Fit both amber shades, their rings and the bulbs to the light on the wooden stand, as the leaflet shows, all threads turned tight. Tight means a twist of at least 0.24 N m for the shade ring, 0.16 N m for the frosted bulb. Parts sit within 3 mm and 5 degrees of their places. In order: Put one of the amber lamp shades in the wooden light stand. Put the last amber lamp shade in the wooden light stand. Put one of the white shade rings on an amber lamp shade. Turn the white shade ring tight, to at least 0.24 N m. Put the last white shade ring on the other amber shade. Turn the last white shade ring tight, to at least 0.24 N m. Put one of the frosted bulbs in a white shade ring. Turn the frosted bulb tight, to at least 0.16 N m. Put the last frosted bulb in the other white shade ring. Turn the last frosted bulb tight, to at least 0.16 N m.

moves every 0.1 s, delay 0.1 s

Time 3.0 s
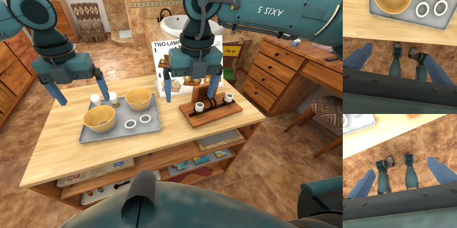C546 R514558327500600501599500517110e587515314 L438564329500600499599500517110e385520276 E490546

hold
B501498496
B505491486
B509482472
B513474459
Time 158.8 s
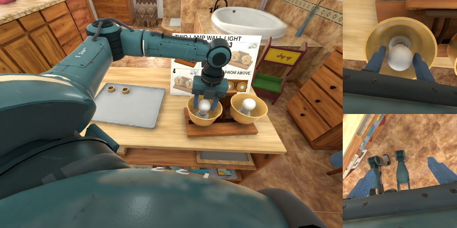C549 R584555266500600501580500440110e625516205 L532596345499600500600501504057e458535349 E538549

L500500500500443499500e499498501
L500500500500443500500
L500500500500443500500
L500500500500447500500
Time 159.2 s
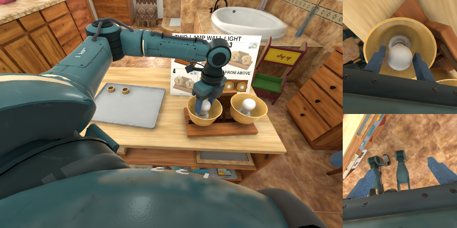C549 R584555266500600501580500440110e625516205 L532596345499600500566500575057e458535349 E538549

L500500500500466500500
L500500500500486500500
hold
hold
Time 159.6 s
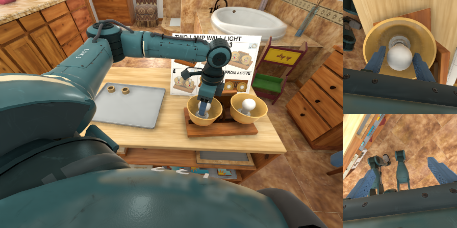C549 R584555266500600501580500440110e625516205 L532596345499600500539500592057e458535349 E538549

L500500500500502500485
L500500500500506500500
L500500500500524500500e499496501
L500500500500542500500
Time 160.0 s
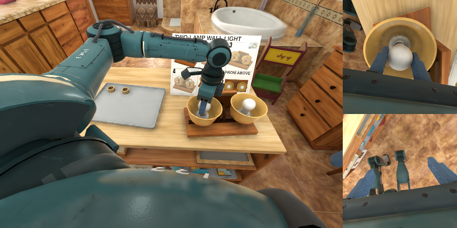C549 R584555266500600501580500440110e625516205 L532596345499600500559500580046e458535349 E538549

L500500500500552500500
L500500500500554500496
L500500500500555500500e500498501
L500500500500555500500
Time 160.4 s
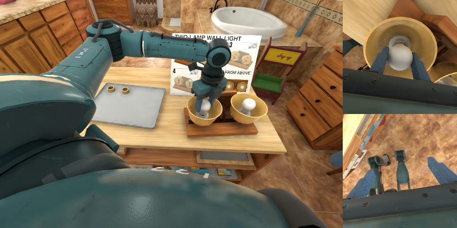C549 R584555266500600501580500440110e625516205 L532596344500600500597500526046e457535349 E538549

L500500500500554501500
L500500500500554501500
L500500500500555501500e500498501
L500500500500554501500
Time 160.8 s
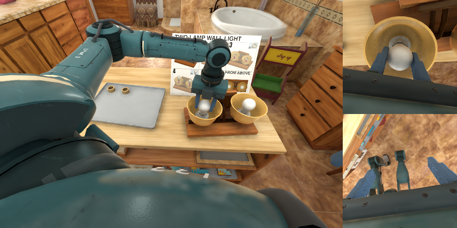C549 R584555266500600501580500440110e625516205 L532596344500600500581500442046e457535349 E538549

L500500500500554501500
L499500500501554501500
L499500500501555501500e500497501
L500500500501555501500
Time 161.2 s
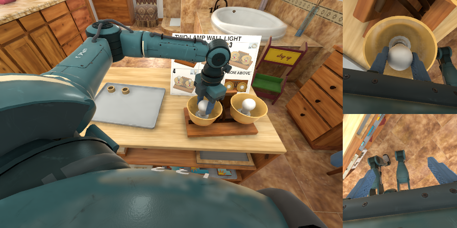C549 R584555266500600500580500440110e625516205 L532597344500600499527499404046e457535349 E538549

L500500500501555501500
L500500501501554501500
L500500501501554500500e500498501
L500500501501554500500
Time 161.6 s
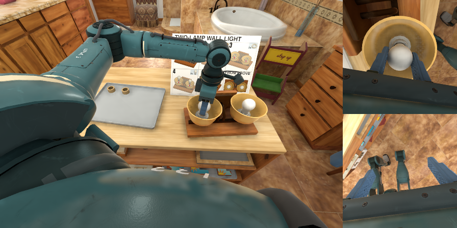C549 R584555266500600501580500440110e625516205 L532597344500600499452499413046e458535349 E538549

L500500501501555500500
L500500501501553500500
L500500501501543500500e500498501
L500500501501532500500
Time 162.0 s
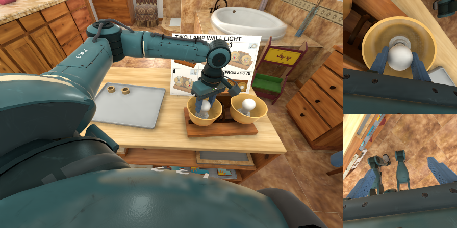C549 R584555266500600501580500440110e625516205 L532597344499600499406499466046e458535349 E538549

L500500501501526500500
L500500500500525500500
L500500500500525500500
L500500500500524500500
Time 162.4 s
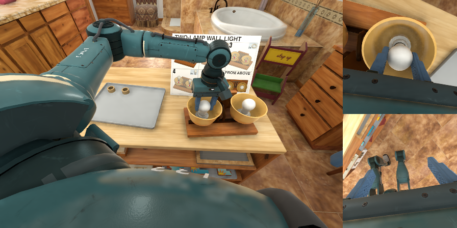C549 R584555266500600501580500440110e625516205 L532597344499600500400499503046e458535349 E538549

L500500501500519500500
L500500500500495500500
hold
hold
